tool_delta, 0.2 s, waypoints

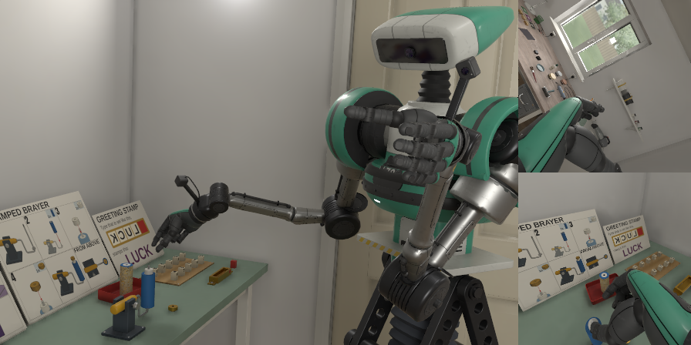R -246 462 1669, -58 78 -23, -34 2 94, 26, tips 15 18 124, 15 75 126, 6 43 74, -10 40 66, -21 40 59. L 139 49 737, -91 -15 -38, -36 -14 92, 96, tips 15 12 123, 21 -106 124, 4 -106 125, -13 -107 122, -28 -104 102. Base. Camera 658, 1 15 99, 100 -5 0

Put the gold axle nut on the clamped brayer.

R498501500500498498499t500500500i500500500m500500500r500499500l500500500 L500500500 B500500500
